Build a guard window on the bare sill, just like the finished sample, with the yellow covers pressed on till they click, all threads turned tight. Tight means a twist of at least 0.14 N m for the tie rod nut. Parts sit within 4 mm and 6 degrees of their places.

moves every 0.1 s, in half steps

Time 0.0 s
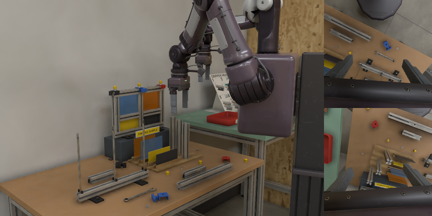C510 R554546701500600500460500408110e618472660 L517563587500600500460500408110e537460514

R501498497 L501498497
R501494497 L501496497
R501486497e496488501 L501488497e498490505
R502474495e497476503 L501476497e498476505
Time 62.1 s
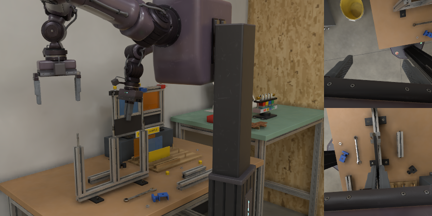C510 R462579617486598485428500570005e525485672 L419543521501600500587500550110e441461453

hold
R505498502
hold
hold
hold
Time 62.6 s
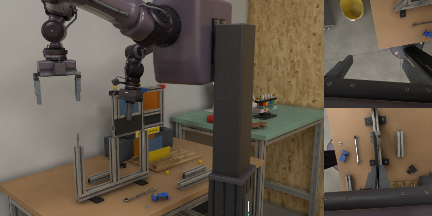C510 R462579618486598485428500570005e526485672 L419543522501600500587500550110e441461453

R504504499500498500500
R506508498
R504512501
R504514501
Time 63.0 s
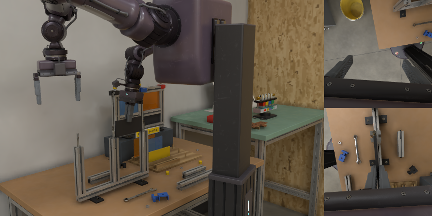C510 R462581618486598485428500569005e526486672 L419543522501600500587500550110e441461453

R504510501
hold
hold
R502498499
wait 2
R502498499
R501498497
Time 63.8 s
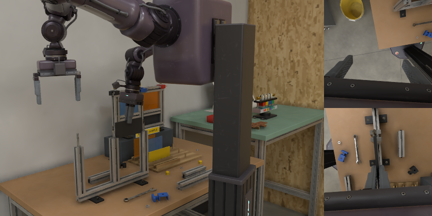C510 R462582618486598485428500569005e525487672 L419543522501600500587500550110e441461453

hold
hold
hold
R503526501
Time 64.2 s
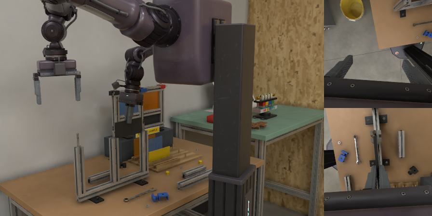C510 R462583617486598485428500569005e525487672 L419543522501600500587500550110e441461453

R503556501
R504578501
R503590501
R503594501e480544486
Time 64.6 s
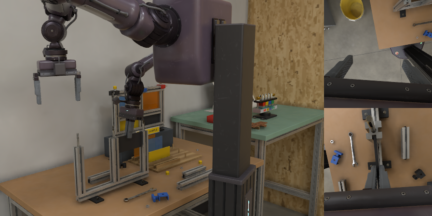C510 R462601617486598485428500569005e522495670 L419543522501600499587500550110e441461453

R504594499e476546481
R502594499e478548478
R503590501e479548477
R504576501
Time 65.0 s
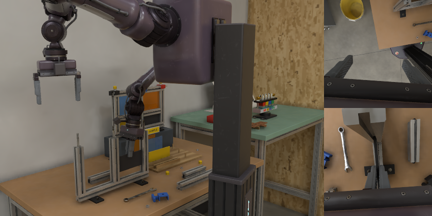C510 R462622617486598485428500569005e518505665 L419543522501600500587500550110e441461453

R503556501
R503538501
R502524499
R502510499
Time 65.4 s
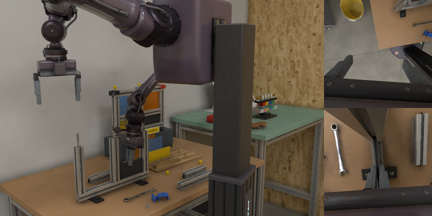C510 R462630617486598485428500569005e516511663 L419543522501600500587500550110e441461453

hold
R503502501
hold
R503502501500500500515
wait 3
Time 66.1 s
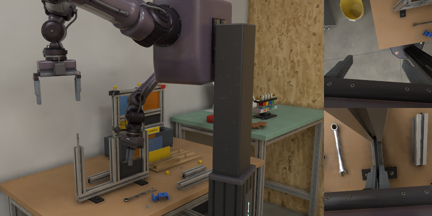C510 R462630617486598485428500569005e516511662 L419543521501600500587500550110e441461453

hold
hold
R502494499
R502476499
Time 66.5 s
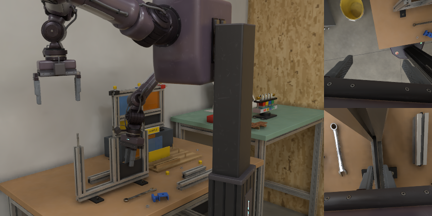C510 R462630617486598485428500569020e516511662 L419543522501600499587500550110e441461453

R503454501
R505426502
R506402506
R508388512
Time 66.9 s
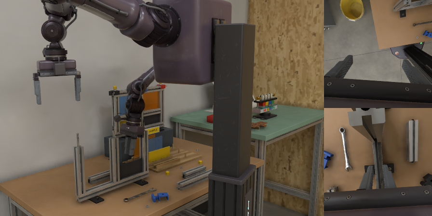C510 R462615618486598485428500569020e520503667 L419543522501600500587500550110e441461453

R511384519
R517386530
R525390540e554440521
R530396549e564440520
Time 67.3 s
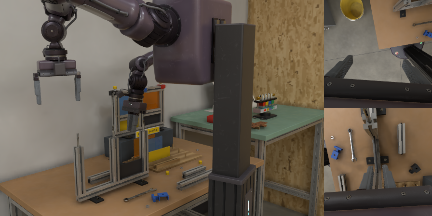C510 R466590625485598486428499569020e531489673 L419543522501600500587500550110e441461453

R533406558
R542440572499502498500
R548484583
R546530584
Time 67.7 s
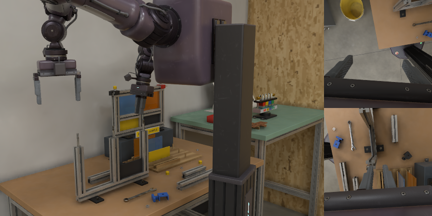C510 R474577640485598485428500570020e549483675 L419543521501600500587500550110e441462453

R544564578
R540584573
R536588568
R536584560e504514499
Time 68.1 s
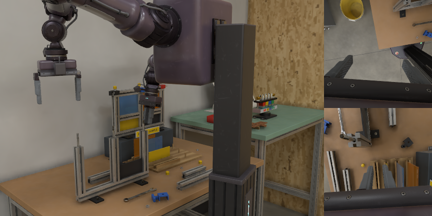C510 R482594657486598485428501570020e556488675 L419543522501600499587500550110e441462453

R533576552e496512499
R525558540501502502500
R518540528
R509518514
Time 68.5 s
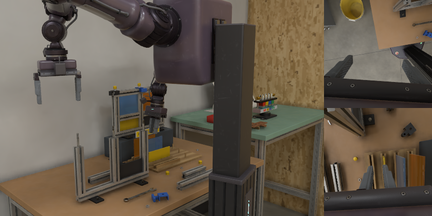C510 R488607666486598485429500570020e556491675 L419543522501600499587500550110e441461453

hold
R501498497
hold
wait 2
R501504497 L502504499
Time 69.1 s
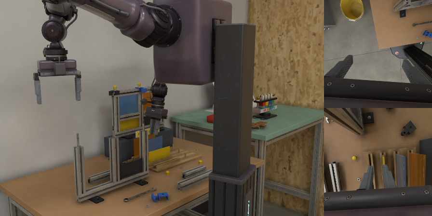C510 R488608667485598485429500570020e556491675 L419543522501600499587500550110e441461453

R501516497e494518500 L501518497e499516503
R502532499e496536499 L501534497e498534501
R502542499e494546500 L503542497e499542503
R500546500e494546500 L502544499e497540503
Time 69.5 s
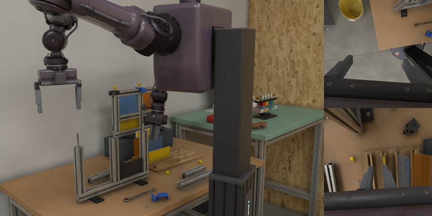C510 R488616667486598485429500570020e555498675 L419551522501600499587500550110e441468453

R499540498e496544499 L502540499e499540503
R502526499e498532501 L501528497e499530503
Re500514500
hold
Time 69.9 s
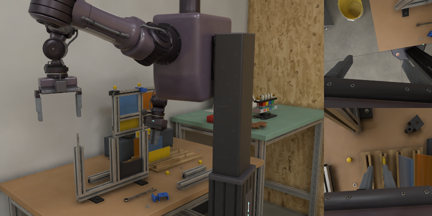C510 R488621667485598485429500570020e556504675 L419556522501600499587500550110e441475453

R503500497
hold
L502500499
R503498503500500500506
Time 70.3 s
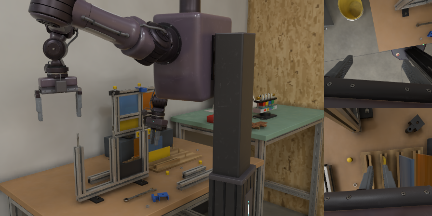C510 R488621667486598485429500570020e555504675 L419556522501600499586500550110e441474453

R512490523
R523486543
R531498553
R528514550
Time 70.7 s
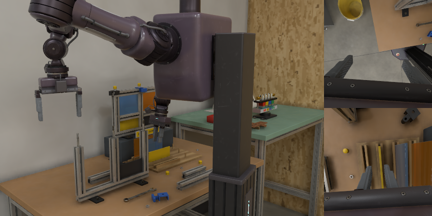C510 R493621676485598485429500570026e559503674 L419556522501600499587500550110e441475453

R517528530
R505532509
R501518497
R501504497
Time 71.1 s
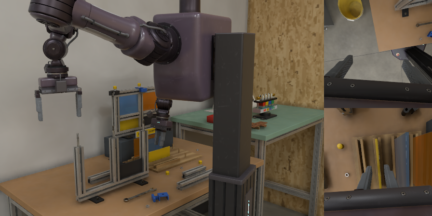C510 R494626679486598485429501570026e557505675 L419556522501600499587500550110e441474453

hold
hold
R502518499
R500538500
